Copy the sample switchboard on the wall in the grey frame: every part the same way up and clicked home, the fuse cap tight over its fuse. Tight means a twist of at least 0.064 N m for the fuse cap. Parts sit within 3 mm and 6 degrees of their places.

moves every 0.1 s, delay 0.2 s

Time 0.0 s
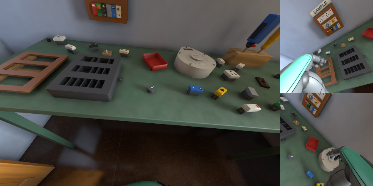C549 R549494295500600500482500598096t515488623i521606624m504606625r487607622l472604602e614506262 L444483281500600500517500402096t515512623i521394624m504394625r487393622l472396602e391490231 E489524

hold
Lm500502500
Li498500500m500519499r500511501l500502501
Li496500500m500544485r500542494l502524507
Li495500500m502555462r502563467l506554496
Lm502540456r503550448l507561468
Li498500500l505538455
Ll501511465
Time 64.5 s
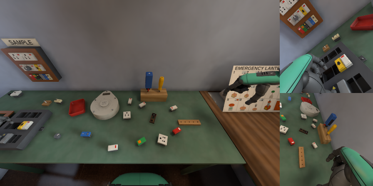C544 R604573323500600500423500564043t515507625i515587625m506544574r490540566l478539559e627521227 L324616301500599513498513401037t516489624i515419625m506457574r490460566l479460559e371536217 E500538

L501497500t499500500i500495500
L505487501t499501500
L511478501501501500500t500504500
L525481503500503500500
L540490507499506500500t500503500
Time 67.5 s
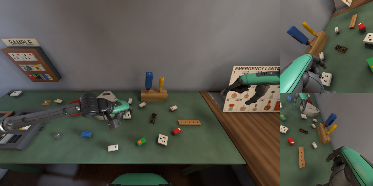C544 R604573323500600500423500564043t515507625i515587625m506544574r490540566l478539559e627521227 L485609317502600503428504430043t515493624i515414625m506457574r490460566l479460559e390559270 E500538

L564499492500510500500e551512535
L564500491500509500500e554512530
L564498491500509501500e557508526
L563499490500509501500e558506521
L562501490500509500500e558503516
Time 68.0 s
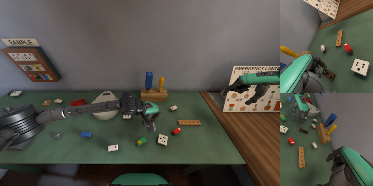C544 R604573323500600500423500564043t515507625i515587625m506544574r490540566l478539559e627521227 L519609313501600501417502444043t515493624i515414625m506457574r490460566l479460559e418565288 E500538

L556508491500508500500
L547513493500506500500
L530513495500504499500
L515511498500502499500
L504506500
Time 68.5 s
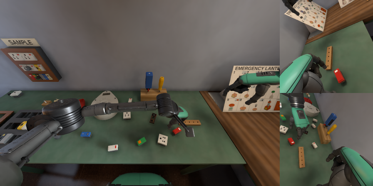C544 R604573323500600500423500564043t515507625i515587625m506544574r490540566l478539559e627521227 L548613309499600500410499456043t515493624i515414625m506457574r490460566l479460559e442567293 E500538

L501502500
hold
hold
L497509499500499500500t500498500i500503500
L494518499500497500500t500495500i500505500
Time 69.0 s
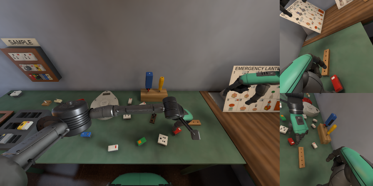C544 R604573323500600500423500564043t515507625i515587625m506544574r490540566l478539559e627521227 L550615309500600500410500457043t515493624i515414625m506457574r490460566l479460559e444568292 E500538

L495523499i500505500
L497522499500498499500t500496500i500505500
L499516500t500497500i500505500
L499509499t500497500i500505500
Lt500497500i500505500
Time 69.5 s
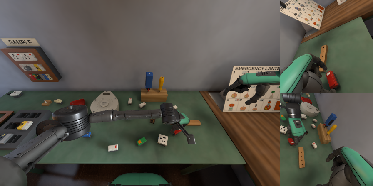C544 R604573323500600500423500564043t515507625i515587625m506544574r490540566l478539559e627521227 L548625309500600500411500453034t515488624i515420625m506457574r490460566l479460559e442573289 E500538

Lt500496500i500505500
L500500500t500496500i500505500
Lt500496500i500505500
hold
L500499500t501488498i501512497m500500497r500500498l500500498
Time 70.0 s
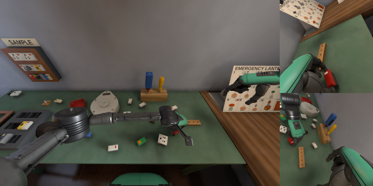C544 R604573323500600500423500564043t515507625i515587625m506544574r490540566l478539559e627521227 L548626309501600500411501454027t515484625i515427626m506457574r490460566l479460559e442573289 E500538

L500494500t501479496i502519495r500500497
L498486500t502478495i503520494m500500497r500500497l501500497
L493473501t502477495i503522494m500500497r500500497e493486508
L485462502500498501500m500500497r500500497l501499498
L468459503500496501500m500500497r500500497l500500498
L451465504500494500500m500500497r500500497l500500498
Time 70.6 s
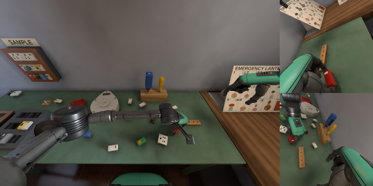C544 R604573323500600500423500564043t515507625i515587625m506544574r490540566l478539559e627521227 L546618309501600500412501453025t515482624i516428625m506457570r490460562l479460556e439569292 E500538

L436476507500492500500
L428488508499490500500m500500497r500499497l500499498e435489482
L424496508499490501500e432488474
L423499507499490501500e434487465
L423501506499489501500m500499498r499499499l500499499e437484458
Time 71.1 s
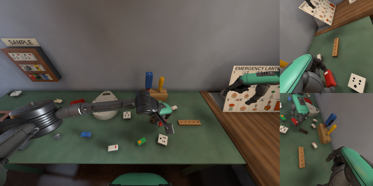C544 R604573323500600500423500564043t515507625i515587625m506544574r490540566l478539559e627521227 L517605311501600501419501441025t515482624i516428625m506456565r490460558l479459553e409563285 E500538

L423501506499489500500e441478452
L422501505499490500500
L422501504500490501500m500499499r500499499l500500499
L423500503500490501500
L423501501499490500500
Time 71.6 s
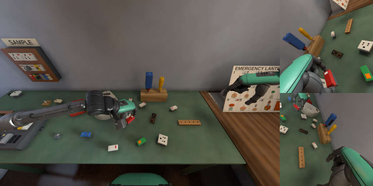C544 R604573323500600500423500564043t515507625i515587625m506544574r490540566l478539559e627521227 L477605314501600501431501428025t515482624i516428625m506455563r490459557l478458552e380551258 E500538

L424500500499489500500
L424500499500489500500
L424500498500490500500
L423500497500490501500
L423500495499490501500e503475460
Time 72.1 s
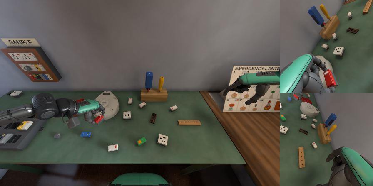C544 R605573323500600500423500564043t515507625i515587625m506544574r490540566l478539559e627521227 L437605313501600501446501416026t515482624i516428625m506455562r490458556l478458551e371532228 E500538

L424501494499490500500e505483466
L424500493500490500500e506487471
L424501491500490500500e506491477
L424499490500490500500e505495480
L424500489500490500500e503502486
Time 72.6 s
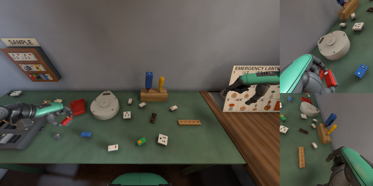C544 R604573323500600500423500564043t515507625i515587625m506544574r490540566l478539559e627521227 L396604309500600501462501407026t515482624i516428625m506455562r490458556l478458551e374523211 E500538

L423500488500490500500e502505489
L423501487500490501500e500508495
L424500486500490501500
L425499486500490501500
L425500485499490500500
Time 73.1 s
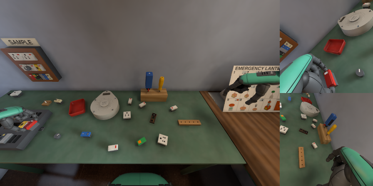C544 R604573323500600500423500564043t515507625i515587625m506544574r490540566l478539559e627521227 L356605302500600501480501402026t515482624i516428625m506455562r490458556l478458551e374526207 E500538

L427501485499490500500
L435506487500491501500
L448511489500493501500
L467513493500495501500
L483512497
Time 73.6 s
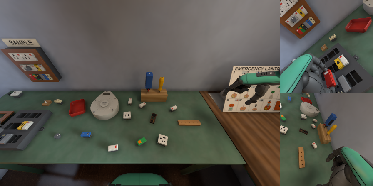C544 R604573323500600500423500564043t515507625i515587625m506544574r490540566l478539559e627521227 L320607294501600501497501400026t515482624i516428625m506455562r490458556l478458551e372533217 E500538

L494507499
hold
hold
L500502499500499502500
L500504498500498503500
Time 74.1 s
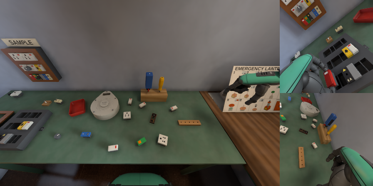C544 R604573323500600500423500564043t515507625i515587625m506544574r490540566l478539559e627521227 L313611292501600501500501400026t515482624i516428625m506455562r490458556l478458551e371534220 E500538

L501507498
L501508499
L500508500
L500507500
L500505500
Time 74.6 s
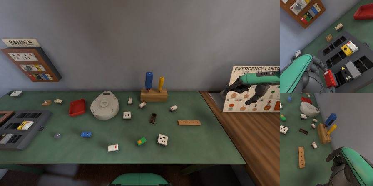C544 R604573323500600500423500564043t515507625i515587625m506544574r490540566l478539559e627521227 L313614292498600501502501400026t515482624i516428625m506455562r490458556l478458551e371534220 E500538

L500504500
L499504500
L500505500
hold
L500501500
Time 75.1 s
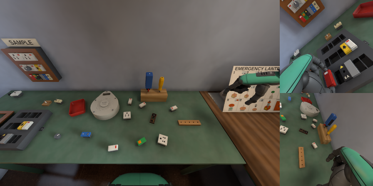C544 R604573323500600500423500564043t515507625i515587625m506544574r490540566l478539559e627521227 L313617292498600501502501400026t515482624i516428625m506455562r490458556l478458551e371535221 E500538

hold
L500500500
Lt501483497i501516496r500499500
L500503500t500494499i500506499
L500506500500499500500t500501500i500499500r500501500
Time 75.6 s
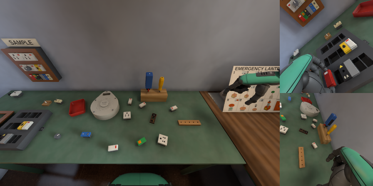C544 R604573323500600500423500564043t515507625i515587625m506544574r490540566l478539559e627521227 L313617292498600501502501400026t515482624i515428625m506455562r490458556l478458551e371535221 E500538

L500506500t500501500i501499500r500501500
Lt501501500i501498500
L500496500t500502500i500498500
L500488502501500500500t500505500i500493500m500501502r500500501l500501501
L501482506503501500500t500506500i500493500m500501505r500502503
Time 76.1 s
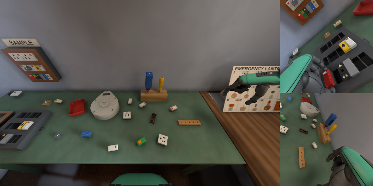C544 R604573323500600500423500564043t515507625i515587625m506544574r490540566l478539559e627521227 L313619292498600500503500400030t515485624i516426625m506455562r490458556l478458551e371535222 E500538

L501481512506501500500t500503500m500500506r500501506l500501504
L501487517508500500500m500500506r500501504l501501503
L500494519509500500500t500499500m500500506r500500503l501501506
L500500513507500500500t500499500m500501505r500500502
L500504506t500499500r500500502l500501504
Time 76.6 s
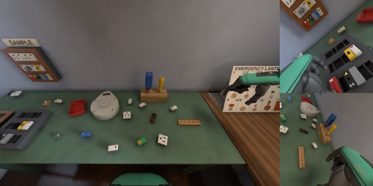C544 R604573323500600500423500564043t515507625i515587625m506544574r490540566l478539559e627521227 L313612298498600510502510400038t515490624i516419625m506456570r490460561l478460554e371535221 E500538

L501507502r500500502l500500502
L500509500t500499500m500500501r500500502
L499511499r500500502
L499512500r500500502
L500512500
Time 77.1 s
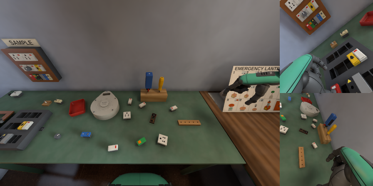C544 R604573323500600500423500564043t515507625i515587625m506544574r490540566l478539559e627521227 L313614301498599514502514401036t516489624i516419625m506456574r490460564l478461559e371536224 E500538

L500510501
hold
hold
Lt499498501
hold
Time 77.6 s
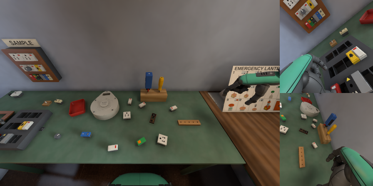C544 R604573323500600500423500564043t515507625i515587625m506544574r490540566l478539559e626521227 L313616301498599513502513401037t515489624i516419625m506456574r490460566l478461559e370537225 E500538

Lt499501501i500497500
L501504500t499504500i500495500
L501500500
L500487500t499505500
L500472499
L501458499t500501500
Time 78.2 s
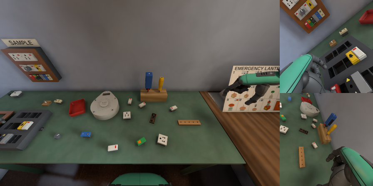C544 R604573323500600500423500564043t515507625i515587625m506544574r490540566l478539559e627521227 L313615301498599513502513401041t514491625i515414625m506456574r490460566l478461559e371537222 E500538

L502451499t501499500
L501449500
L500450500
L500453500
L501456499500501500500
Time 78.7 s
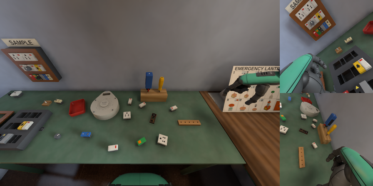C544 R604573323500600500423500564043t515507625i515587625m506544574r490540566l478539559e627521227 L313592301497599514502514401043t515493625i515414625m506456574r490460566l478461559e372532214 E500538

L509467500500504500500
L519479500499508499500
L534490500499514499500
L549496500498520500500
L559499500498524500500
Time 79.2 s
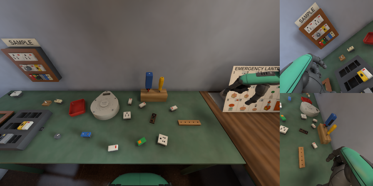C544 R604573323500600500423500564043t515507625i515587625m506544574r490540566l478539559e627521227 L319575301499599513494513401043t515493625i515414625m506456574r490460566l478461559e373530210 E500538

L563500500498526500500
L565500500498527500500
L565500500497528500500
L565500500497527500500
L565501500498527500500e499503503
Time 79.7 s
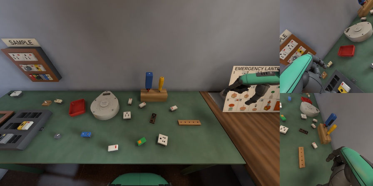C544 R604573323500600500423500564043t515507625i515587625m506544574r490540566l478539559e627521227 L350574301502600509452509413043t515493625i515414625m506456574r490460566l478461559e375529205 E500538

L566501500498527501500e497505509
L566500500498527501500
L566500500498527501500
L566501500498527501500
L566501500498527501500
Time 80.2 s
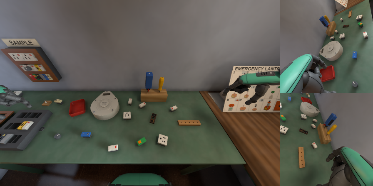C544 R604573323500600500423500564043t515507625i515587625m506544574r490540566l478539559e627521227 L384575302502600504417504445043t515493625i515414625m506456574r490460566l478461559e373530209 E500538

L564500500499527501500
L560501500499525501500
L553502500499522501500
L538509500499515500500
L522517500500509500500
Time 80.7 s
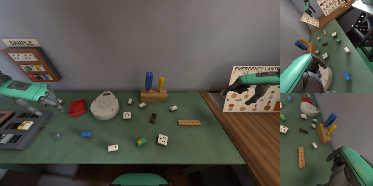C544 R604573323500600500423500564043t515507625i515587625m506544574r490540566l478539559e627521227 L420575302500600500400500492043t515493625i515414625m506456574r490460566l478461559e371532226 E500538

L509529499
L503538499
L499544500
L499545501
L500546500
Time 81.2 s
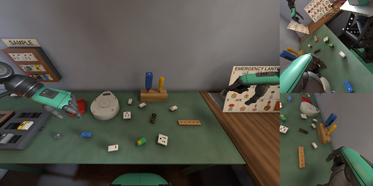C544 R604573323500600500423500564043t515507625i515587625m506544574r490540566l478539559e627521227 L426589302499600500400499500043t515493625i515414625m506456574r490460566l478461559e371534230 E500538

L500544500
L500540500
L500533500
L500522500
L500511500
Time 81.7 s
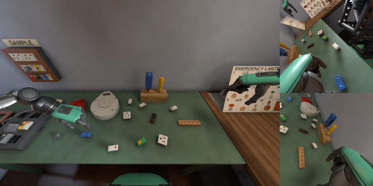C544 R604573323500600500423500564043t515507625i515587625m506544574r490540566l478539559e627521227 L425612302500600499400500500043t515493625i515414625m506456574r490460566l478461559e371537235 E500538

hold
hold
hold
hold
L499508499t500499500i499504500
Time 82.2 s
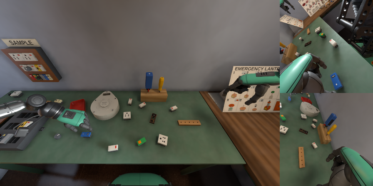C544 R604573323500600500423500564043t515507625i515587625m506544574r490540566l478539559e627521227 L425616302499600500400499500043t515493625i515414625m506456574r490460566l478461559e371538235 E500538

L498517498500500499500t500497500i499506500
L498521497
L499520498t500497500i500505500
L499514500t500497500i500505500
L500508500t500497500i500505500
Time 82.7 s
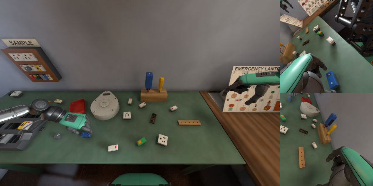C544 R604573323500600500423500564043t515507625i515587625m506544574r490540566l478539559e627521227 L425624301500600500400500500037t515490625i515420625m506456574r490460566l478461559e372540237 E500538

Lt500497500i500505500
Lt500496500i500505500
Lt500496500i500505500
Lt500496500i500505500
Lt500499500i500501500
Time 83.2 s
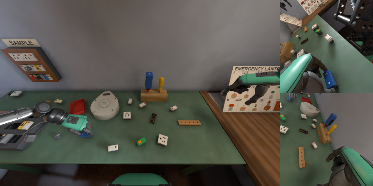C544 R604573323500600500423500564043t515507625i515587625m506544574r490540566l478539559e627521227 L425626301500600500400500501029t515486625i515427625m506456574r490460566l478461559e372540238 E500538

L500499500t501491499i502508499m500500499r500500499l501500499
L500496500t501483497i502516496m500500497r500500497l501500497
L500491500t502478495i503521494
L498478499m500500497r500500497l501500497
L494466499500497500500t502477496i503522494m500500497r500500497l500500498
L480460498500490500500m500500497r500500497l500500498
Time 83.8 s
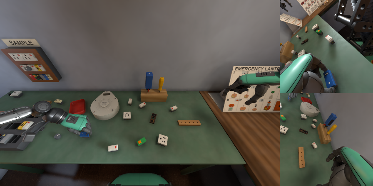C544 R604573323500600500423500564043t515507625i515587625m506544574r490540566l478539559e627521227 L425623301500600500400500500025t515483624i516429625m506456572r490460563l479461557e372539236 E500538

L465462496500482500500m500500497r500500497l500500498e498484462
L449472495499474500500e501485455
L438485494499469500500m500500497r500499497l500499498e504487456
L432494494500466500500e507486460
L432499493500465500500m500500497l500499498e508489466
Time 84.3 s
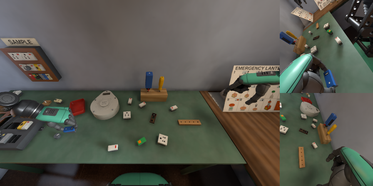C544 R604573323500600500423500564043t515507625i515587625m506544574r490540566l478539559e627521227 L408605299500600500404500471025t515483625i516429625m507456567r490460559l479461554e372530216 E500538

L432500494499465500500t502478495r499499499e507493474
L432499495500465500500
L432501493500465501500m500499498l500499499
L432501493500466501500r500499499
L433500494500466501500
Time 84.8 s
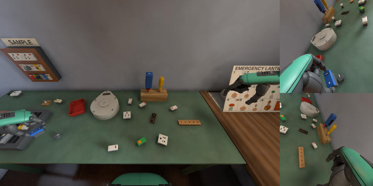C544 R604573323500600500423500564043t515507625i515587625m506544574r490540566l478539559e627521227 L372605295501600500441501420025t515483625i516429625m507456564r490459557l478459552e375526203 E500538

L435502495499467500500
L446508495499472500500
L459514497500479501500
L476515498500488502500
L491512500500495501500
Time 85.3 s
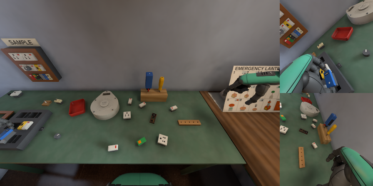C544 R604573323500600500423500564043t515507625i515587625m506544574r490540566l478539559e627521227 L340607291501600500493500400026t515483625i516429625m507455562r490458556l478458551e375526204 E500538

L499507501
hold
L501501500500500501500
hold
hold
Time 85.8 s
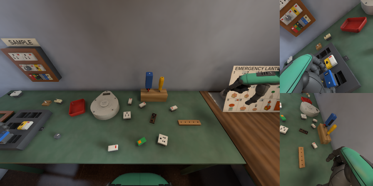C544 R604573323500600500423500564043t515507625i515587625m506544574r490540566l478539559e627521227 L336611291500600500501500400026t515483625i516429625m507455562r490458556l478458551e375526205 E500538

hold
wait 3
L501499500
hold
hold
hold
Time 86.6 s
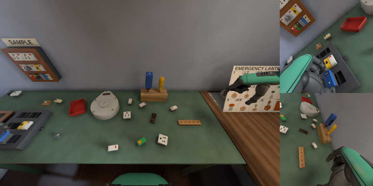C544 R604573323500600500423500564043t515507625i515587625m506544574r490540566l478539559e627521227 L336611291500600500501500400026t515483625i516429625m507455562r490458556l478458551e375526205 E500538

L499501503
L498503505501499501500
L499506504
L500508501
L500508500500500501500
L500507500
